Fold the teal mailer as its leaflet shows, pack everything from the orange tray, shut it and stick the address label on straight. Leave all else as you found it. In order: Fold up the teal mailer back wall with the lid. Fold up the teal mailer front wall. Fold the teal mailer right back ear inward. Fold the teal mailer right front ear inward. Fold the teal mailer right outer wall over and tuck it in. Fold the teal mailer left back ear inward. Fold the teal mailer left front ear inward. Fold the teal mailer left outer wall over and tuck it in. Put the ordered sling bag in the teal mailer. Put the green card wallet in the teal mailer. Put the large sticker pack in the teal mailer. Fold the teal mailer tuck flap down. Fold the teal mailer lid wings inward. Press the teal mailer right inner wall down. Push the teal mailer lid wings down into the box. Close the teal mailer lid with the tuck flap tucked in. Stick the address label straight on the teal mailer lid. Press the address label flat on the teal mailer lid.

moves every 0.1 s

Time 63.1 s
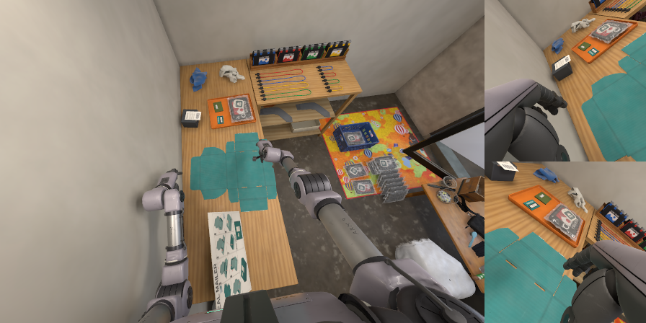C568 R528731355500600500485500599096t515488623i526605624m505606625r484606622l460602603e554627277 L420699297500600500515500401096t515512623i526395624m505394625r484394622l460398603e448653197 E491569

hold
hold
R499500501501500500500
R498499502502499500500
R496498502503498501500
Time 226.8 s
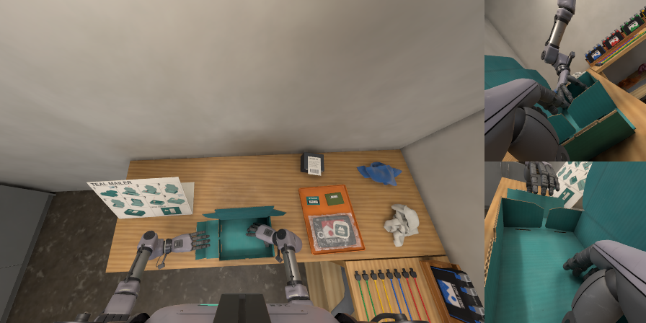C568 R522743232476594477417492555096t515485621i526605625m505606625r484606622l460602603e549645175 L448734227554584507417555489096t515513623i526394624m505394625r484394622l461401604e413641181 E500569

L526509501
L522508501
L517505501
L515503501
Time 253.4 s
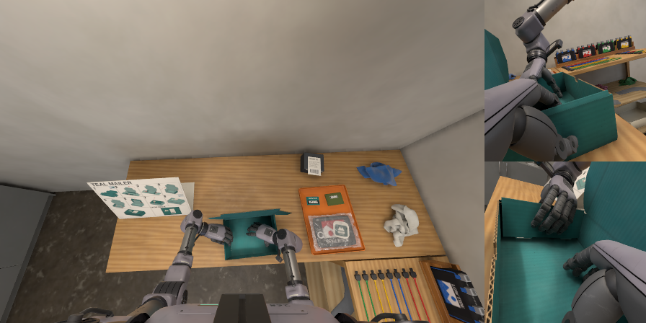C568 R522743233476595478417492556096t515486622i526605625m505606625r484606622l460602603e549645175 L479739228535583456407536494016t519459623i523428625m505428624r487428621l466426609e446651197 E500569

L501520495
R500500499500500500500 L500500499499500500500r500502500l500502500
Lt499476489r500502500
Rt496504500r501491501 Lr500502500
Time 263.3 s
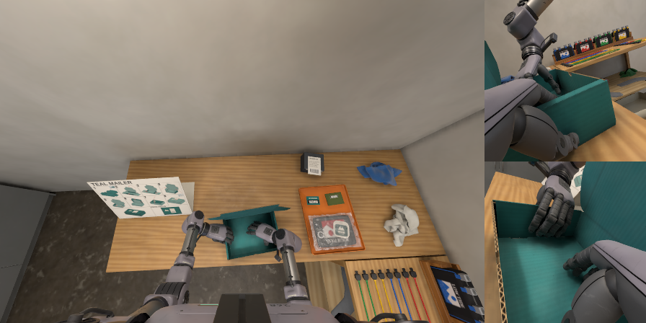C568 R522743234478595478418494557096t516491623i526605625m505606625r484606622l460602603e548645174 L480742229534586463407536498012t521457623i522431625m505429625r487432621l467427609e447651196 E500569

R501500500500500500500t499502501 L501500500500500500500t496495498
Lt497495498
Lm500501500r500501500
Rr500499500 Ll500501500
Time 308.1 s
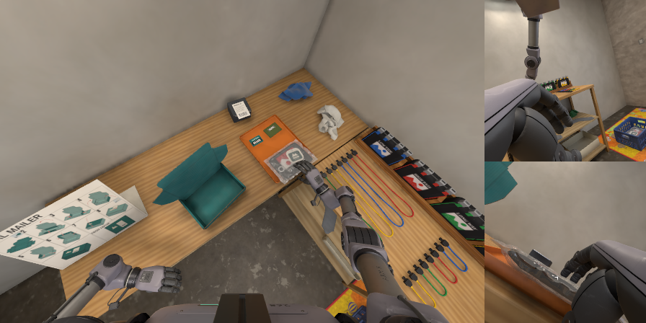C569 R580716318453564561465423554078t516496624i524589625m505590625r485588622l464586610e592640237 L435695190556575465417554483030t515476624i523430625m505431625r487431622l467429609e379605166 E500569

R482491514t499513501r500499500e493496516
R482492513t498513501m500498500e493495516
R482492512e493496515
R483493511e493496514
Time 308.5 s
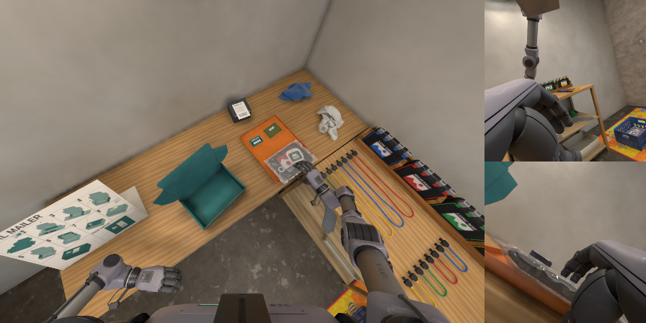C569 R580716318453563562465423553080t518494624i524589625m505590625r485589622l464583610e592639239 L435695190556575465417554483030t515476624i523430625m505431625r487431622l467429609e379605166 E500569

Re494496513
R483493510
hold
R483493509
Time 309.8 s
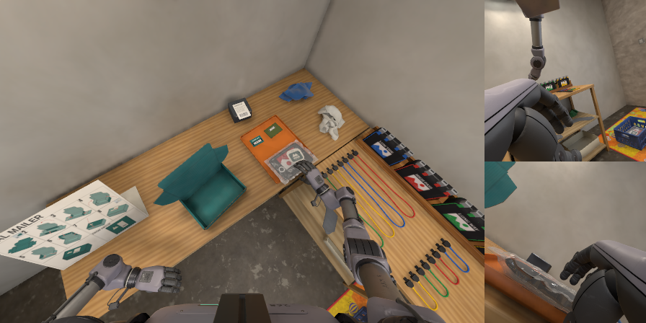C569 R578712318453563562465422552082t513489623i524584625m505588625r486588622l464583610e594643228 L434695190556575465417553483030t515476624i523430625m505431625r487431622l467429609e379605166 E500569

R493464512
R493460512r500499500
R496463507t501512501i500499500m500499500r500499500
R500467498t501508500i500496500m500496500l501497500
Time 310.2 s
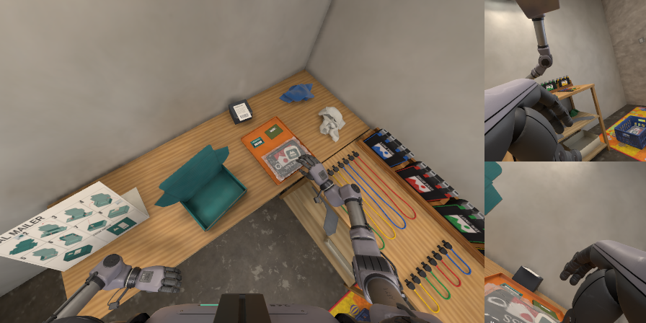C568 R573696322452560564467420550061t515509625i524583625m505587625r486587622l464583610e595643217 L431695192556576466417553483030t515476624i523430625m505431625r487431622l467429609e377605166 E500569

R501466498t501508500i500494500m500495500r500498500l501496500
R499469501t500509499i500494500m500494500l501496500
R499473501t499499500i500498500m500498500r500497500l500499500
R500482500t499499500i500497500m500496500r501494500l501497500
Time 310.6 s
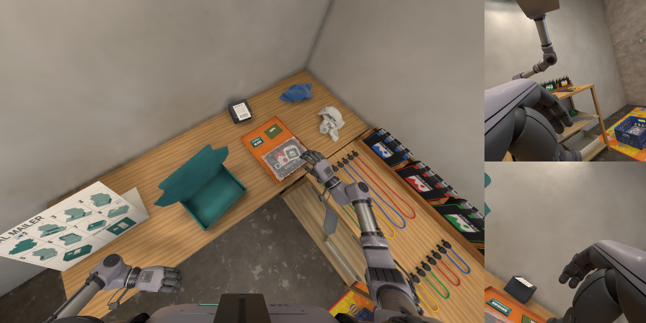C568 R573683322452559564467420549050t515515625i523578625m505582625r486584622l465579610e602639209 L431695192556575466417553483030t515476624i523430625m505431625r487431622l467429609e377605166 E500569

Rt500502500i499494500m500494500r501491500l501494500
Rt500508500i499491500m500491500r501490500l502491500
Rt500510500i499490500m500490500r501490500l502490500
Rt500511500i499489500m500489500r501490500l502490500
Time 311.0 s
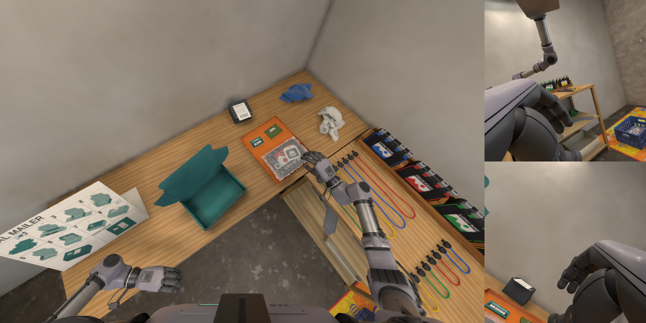C569 R573683322452559565467419549031t515523625i522567625m505570625r487572622l468568610e602639209 L431695192556576466417553483030t515476624i523430625m505431625r487431622l467429609e377605166 E500569

Rt500511500i499490500m500489500r501489500
Rt500511500i500495500r501489500l501495500
Rt500504500i500497500m500495500r500495500l501496500
Rt500502500m500498500r500496500
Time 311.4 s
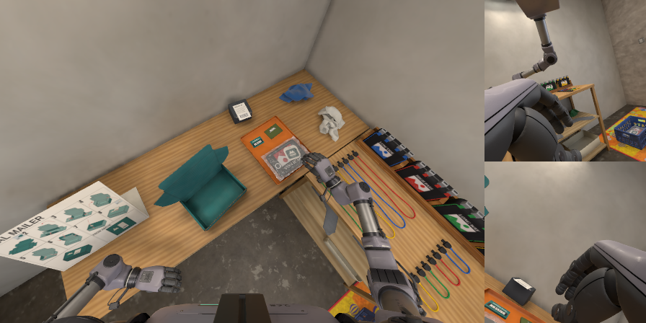C569 R573683322452559565467419549012t515533625i522560626m505561626r488561622l469561610e602639209 L431695192556576466417553483030t515476624i523430625m505431625r487431622l467429609e377605166 E500569

Rt501508497i500494498m500497499
Rt500502500i500499500m500498500 B507500494
Rt500505498i500497499m500498499 B520501480
Rt500497501i500503501m500500501l500501500 B534501466
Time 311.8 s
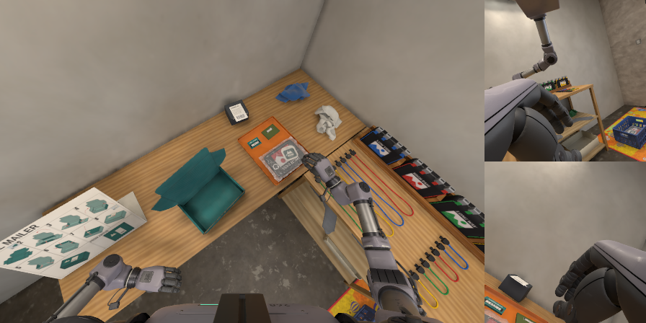C570 R576684320452559565468419550004t515538623i521556625m505558625r488559622l469560610e604640207 L432696192555575465417553484030t515476624i523430625m505431625r487431622l467429609e378606164 E500569

Ri500502500m500500501l500500499 B540500460
Rt500497501m500500501 B536500464
Rm500500499 B522500478
Rl500500501
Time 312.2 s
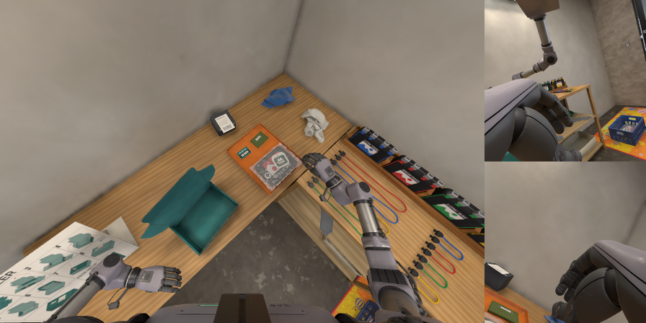C568 R576679322452559565468419549008t515535624i521559625m505558625r488559622l469560609e604635208 L432691193556576465417553484030t515476624i523430625m505431625r487431622l467429609e378601166 E500569

hold
hold
hold
hold
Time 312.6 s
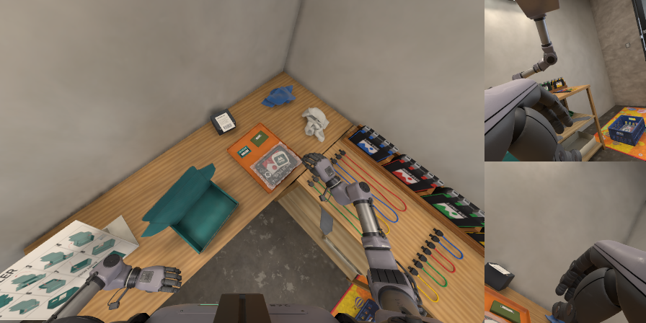C568 R576679321452559565468419549009t515535624i521559625m505559625r488559622l469560610e604635208 L432691192556576465417553483030t515476624i523430625m505431625r487431622l467429609e378601166 E500569

hold
R490503506497499498500t500497500i500503500m500502500r500503500l499503500
R480506513494498495500t500494500i501506500m500506500r499506500l499506500
R470508521492498492500t500491500i501509500m500509500r499509500l498509500
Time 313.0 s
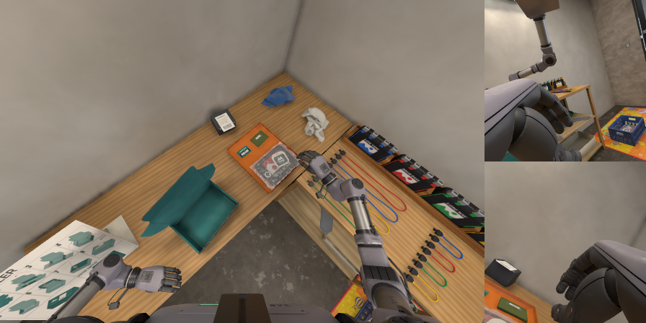C568 R570681325454565560462424553017t515531624i522563625m505563625r488563622l468564610e601637210 L432691192556576465417553483030t515476624i523430625m505431625r487431622l467429609e378601166 E500569

R464510525489498490500t500490500i501510500m500510500r499509500l498510500
R461511527488498489500t500489500i501511500m500511500r499510500l498509500
R461511528488498489500t500489500i501511500m500511500r499511500l498510500
R460512528488498488500t500489500i501511500m500511500r499511500l498510500
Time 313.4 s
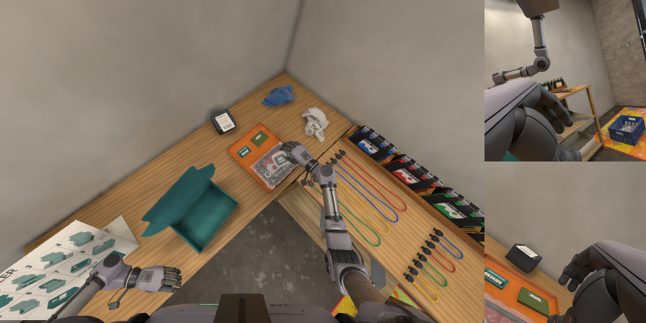C568 R555686335461579548452438562041t515519624i523575625m505575625r487575622l466575610e580645220 L432691192556576465417553483030t515476624i523430625m505431625r487431622l467429609e378601166 E500569

R460512527488497488500t500489500i501510500m500511500r499511500l498508500
R461513527488497489500t500491500i501508500m500508500r499509500l499505500
R461513528488498488500l499503500
R460512527488498488500r500502500l499503500
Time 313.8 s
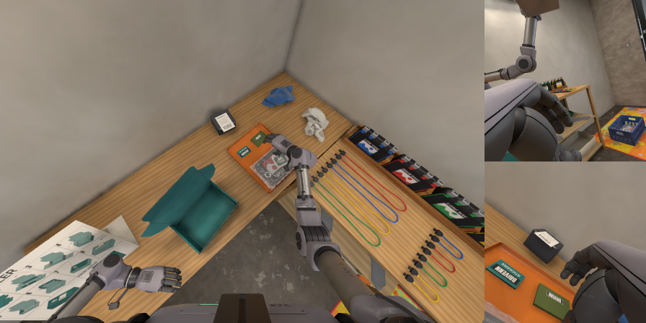C568 R536692348475592529439462570064t515507624i524586625m505586625r486587622l464585610e558644238 L432691192556576465417553483030t515476624i523430625m505431625r487431622l467429609e378601166 E500569

R460513527488497489500
R468515522490498491500
R480516514494499493500
R490520505497499496500l500501500
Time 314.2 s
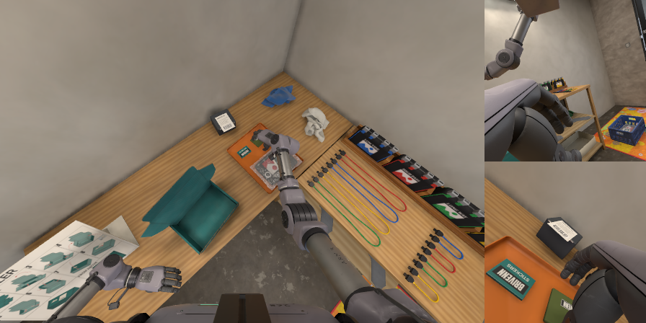C568 R524700355485598516434479572065t515507624i524587625m505587625r486587622l464587610e546634255 L432691192556576465417553483030t515476624i523430625m505431625r487431622l467429609e378601166 E500569

R498523501
R502524499
R503524497l500502499
R508516492
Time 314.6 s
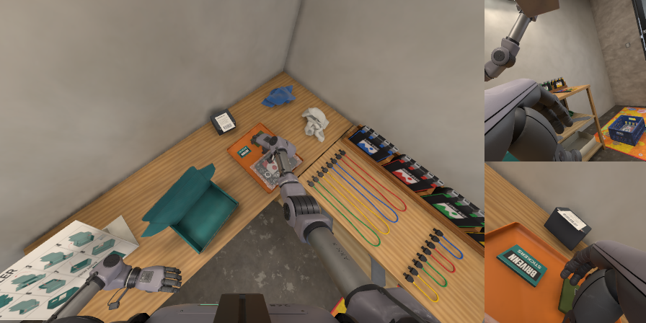C568 R525709355486598515433479572065t515507624i524587625m505587625r486587622l464587610e547630260 L432691192556576465417553483030t515476624i523430625m505431625r487431622l467429609e378601166 E500569

R513508486
R516505481
R516502481
R513496485
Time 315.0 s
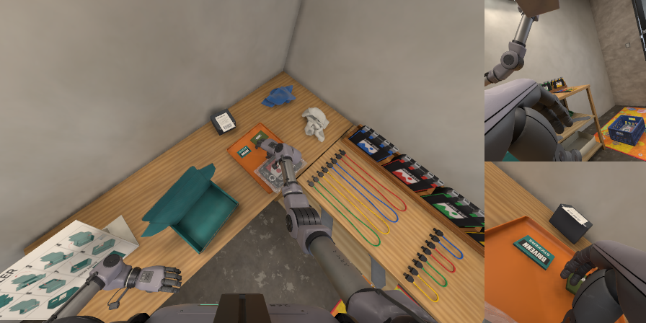C568 R531711347486598516433479572064t515508624i524587625m505587625r486587622l464586610e550637252 L432691192556576465417553483030t515476624i523430625m505431625r487431622l467429609e378601166 E500569

R510488489
R503472496
R499460500500500501500
R507463492504500504500l499503499
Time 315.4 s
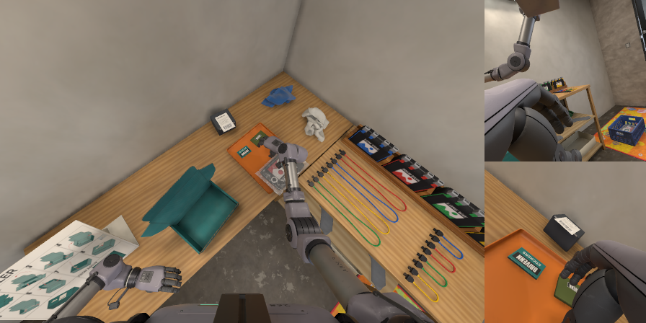C568 R533700346485598516434478572064t515507624i524587625m505587625r486587622l464585610e550641244 L432691192556575465417553483030t515476624i523430625m505431625r487431622l467429609e378601166 E500569

R521478477508500508500
R532490464511500511500
R536496459513500513500l499503499
R537499458514500514500
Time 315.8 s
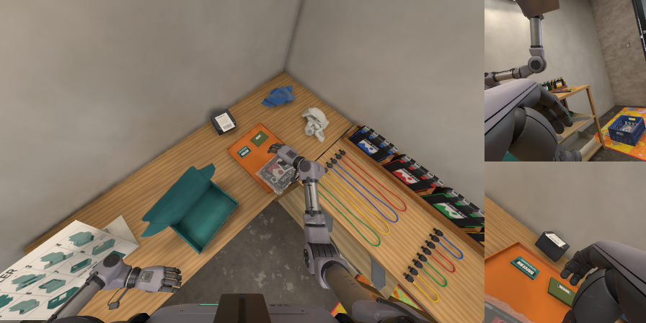C568 R545693331470590533439455566064t515507624i524587625m505587625r486587622l464586610e565647224 L432691192556575465417553483030t515476624i523430625m505431625r487431622l467429609e378601166 E500569

R537499458514499514500
R537500459514499514500
R536500461513500513500
R534500463513501513500
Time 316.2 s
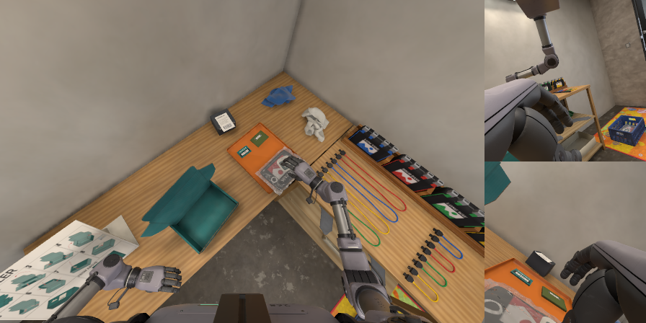C568 R559692314454574549449433554064t515507624i524587625m505587625r486587622l464587610e589643206 L432691192556575465417553483030t515476624i523430625m505431625r487431622l467429609e378601166 E500569

R535500463513500513500
R532500469511500511500
R525499477508501508500
R515500487505501505500
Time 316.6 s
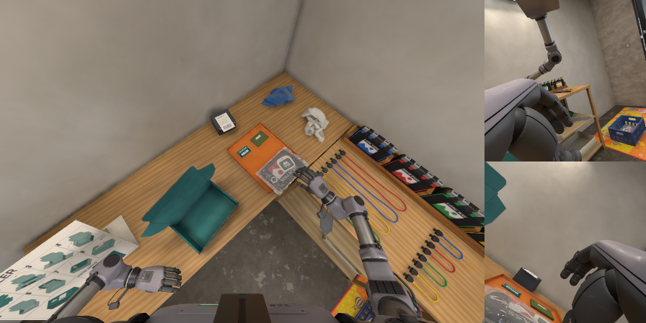C568 R570691303445560559459420544064t515507624i524587625m505587625r486587622l464587610e602636200 L432691192556575465417553483030t515476624i523430625m505431625r487431622l467429609e378601166 E500569

hold
R502501500501500501500
hold
R500500500
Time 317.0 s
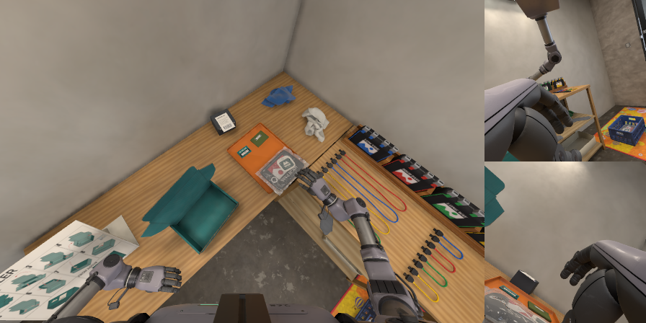C568 R572691301444557560461418542064t515507624i524587625m505587625r486587622l464587610e603636201 L432691192556576465417553483030t515476624i523430625m505431625r487431622l467429609e378601166 E500569

hold
R499508501
R498520503
R495531507500499500500
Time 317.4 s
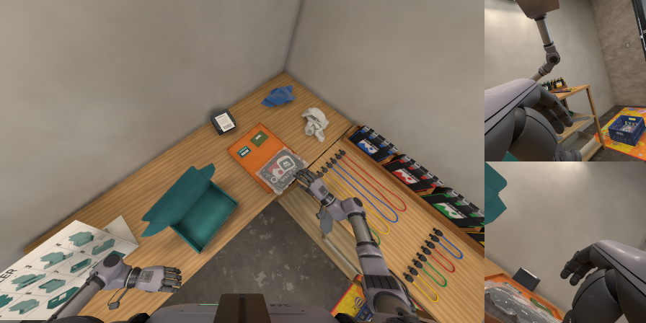C568 R571697302444557560461418542064t515507624i524587625m505587625r486587622l464587610e600637203 L432691192556576465417553483030t515476624i523430625m505431625r487431622l467429609e378601166 E500569

R493537510
R488528514
R483515518499499500500
R482505519
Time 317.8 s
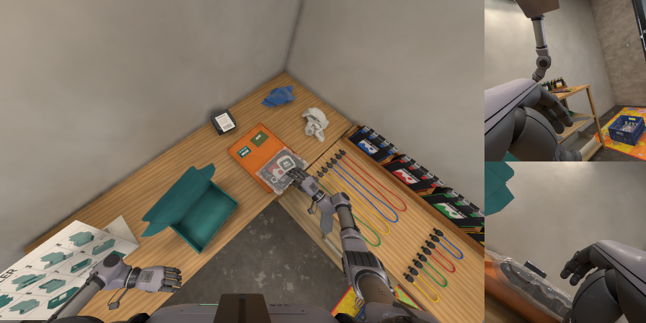C568 R565706309443557559461418541064t515507624i524587625m505587625r486587622l464587610e591641218 L432691192556576465417553483030t515476624i523430625m505431625r487431622l467429609e378601166 E500569

R484501517
R489500511
R496500505
hold
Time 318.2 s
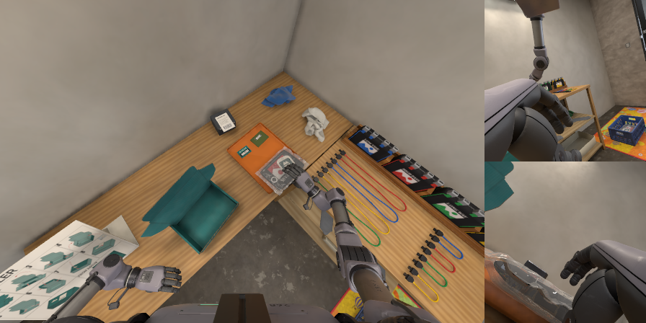C568 R561707313443557559461418542065t515507624i524587625m505587625r486587622l464587610e588642222 L432691192556576465417553483030t515476624i523430625m505431625r487431622l467429609e378601166 E500569

R500500500
Rt500501500i500498500m500499500l500501500
Rt500504500i499494500m500496500r500496500l500498500
R501500499t500501500i499491500m500493500r501493500l501495500
Ri499490500m500490500r501490500l502492499
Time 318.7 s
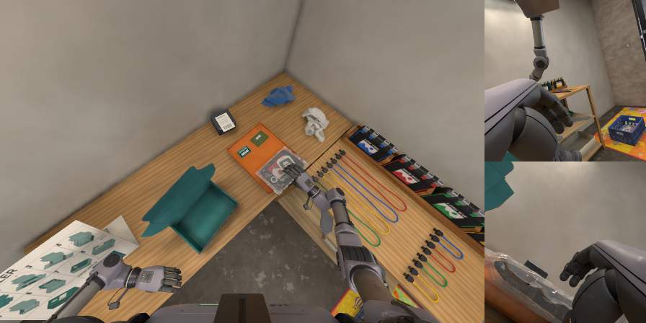C568 R561707313443557559461418542059t515508624i524581625m505583625r486583622l464584610e588642222 L432691192556576465417553483030t515476624i523430625m505431625r487431622l467429609e378601166 E500569

R501501499i499490500m500489500r501489500l502491499
R501501499i499490500m500489500r501489500l502491500
R501500499i499489500m500489500r501490500l502491500
R501500499i499489500m500490500r501490500l502490500
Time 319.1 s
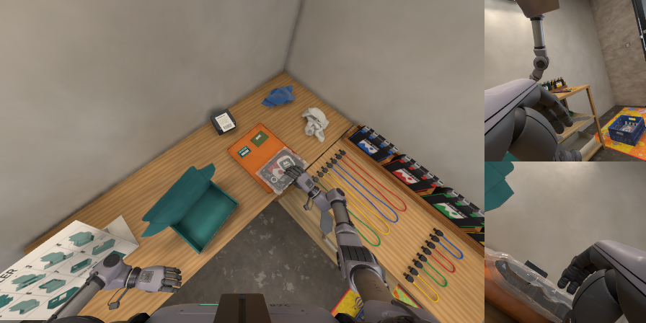C568 R562707312443557559461418542045t515508624i522568625m505568625r487569622l467572610e588642222 L432691192556576465417553483030t515476624i523430625m505431625r487431622l467429609e378601166 E500569

R501501499i499491500m500490500r501492500l502490500
R502502498t500507500i500500499m500501499r500497500l501496500
Rt500510500i500500499m500502499l500499500
Rt500513499i500496498m500497498r500498499
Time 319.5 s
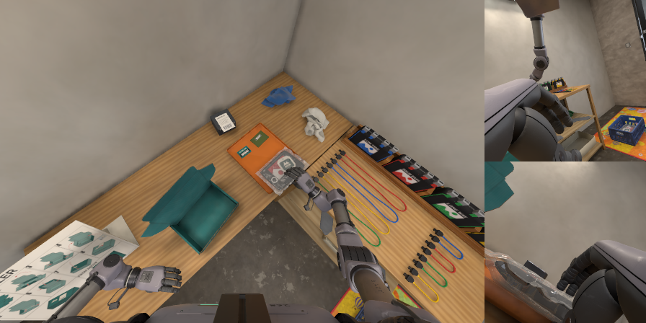C568 R562707312443557559461418541039t515512624i522566625m505566625r488564622l468564609e589642222 L432691192556576465417553483030t515476624i523430625m505431625r487431622l467429609e378601166 E500569

Ri499493499l501496500
R500500500t501511499i499492498m500494499
Rt501511499i499492498
Rt501512499i499492498m500495499r500497499
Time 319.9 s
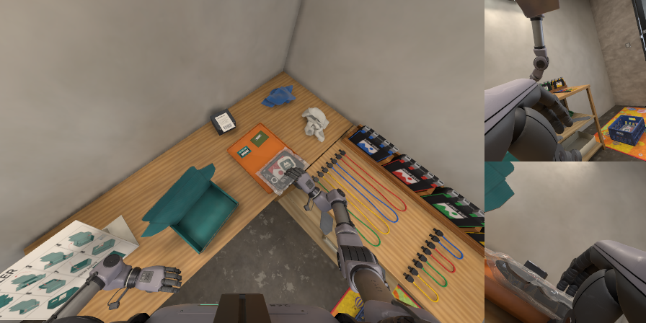C568 R562707312443557559461418541034t515515624i522563625m505564625r488562622l469560609e589642222 L432691192556576465417553483030t515476624i523430625m505431625r487431622l467429609e378601166 E500569

Rt501513499i499492498r500497499
Rt501515498i499490497m500493498r500497499l500498500
Rt501516498i499489497m500492498r500497499
Rt501517498i499488497r500497499l500498500
R501493500t501518497m500492497r500497499
R501483500t501518497i499488496m500491497r500497499
R500475499t501520496i499486495m500490496r500497499l500498500
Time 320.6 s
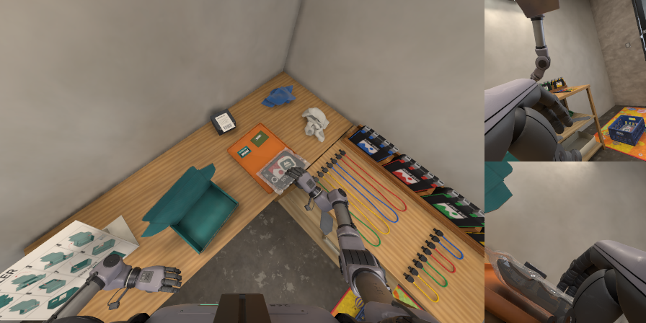C568 R562704312443557559461418541027t515519624i522561625m505561625r488561621l470558609e590642218 L432691192556576465417553483030t515476624i523430625m505431625r487431622l467429609e378601166 E500569

R500470500t502520496i499485495m500490496r500497499l501497500
R500467500t502522496
R500465500t502523495i499485495
R500465500t502525494r500498500
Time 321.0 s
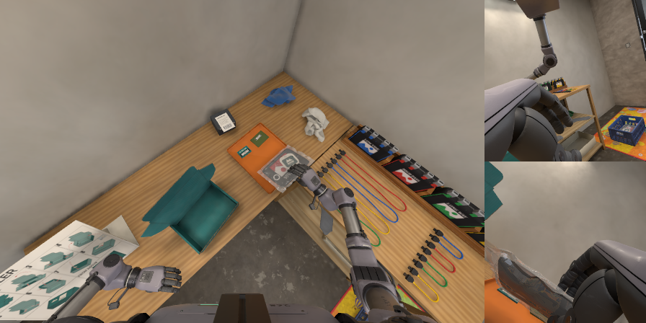C568 R562690311443558559460418542026t515519624i522559625m505560625r488559620l470555610e596640207 L432691192556575465417553483030t515476624i523430625m505431625r487431622l467429609e378601166 E500569

R499467500501500500500
R499469500t502525494i499484494m500491497r500498500l500498499
R500474500
R500483500m500491496r500497499
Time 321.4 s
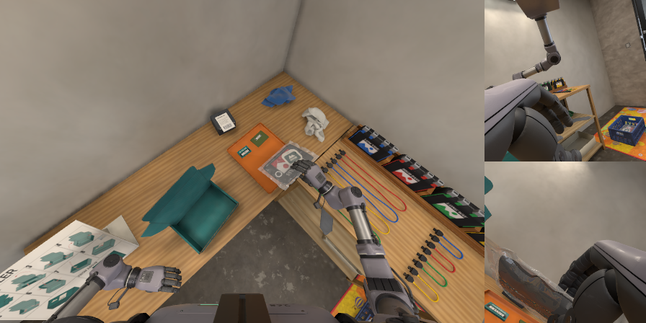C568 R562677311443558559460418542025t515519624i522559626m505559626r488558621l470554609e602636202 L432691192556575465417553483030t515476624i523430625m505431625r487431622l467429609e378601166 E500569

R500493500
hold
hold
R496499491500500500500
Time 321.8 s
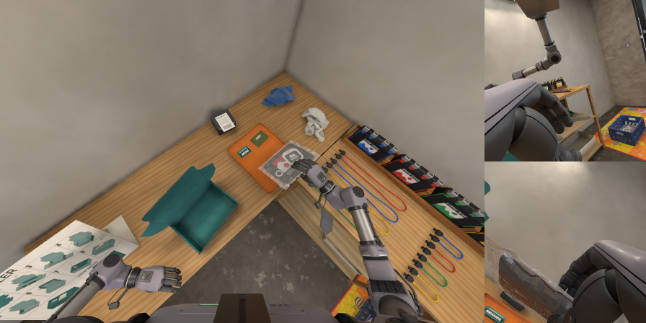C568 R562675311443558559460418542025t515519624i522559626m505559625r488558621l470554609e603636201 L432691192556576465417553483030t515476624i523430625m505431625r487431622l467429609e378601166 E500569

R491497479499500499500
R487496466499500498500
R483495458499500497500
R480494453498500497500
